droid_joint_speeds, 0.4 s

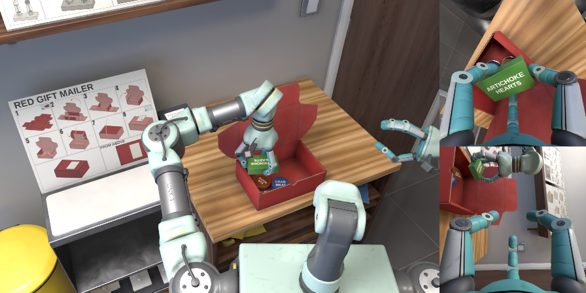R joints 95 83 -91 111 -14 42 118, 478 -257 276, 43 90 0, 48 -23 85, 56, tips 0 -36 146, 31 18 146, -32 19 146. L joints 100 20 -83 91 -125 125 123, 504 65 130, 0 1 -100, -9 100 1, 59, tips 0 37 146, 33 -19 146, -33 -19 146. Torso joints 286. Base. Camera -313 160 981, 72 2 -69, 1 -100 -1

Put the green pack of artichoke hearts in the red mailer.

[0.00, 0.00, 0.00, 0.01, 0.00, -0.01, 0.01, 0.61, 0.000, 0.000, 0.000, 0.000, 0.000, 0.000, 0.000, 0.000, 0.000, 0.02, -0.61, -0.16, -1.02, 0.04, -0.15, -0.55, 0.69, 0.000, 0.000, 0.000, 0.000, 0.000, 0.000, 0.000, 0.000, 0.000, 0.000, 0.000, 0.000, 0.000]
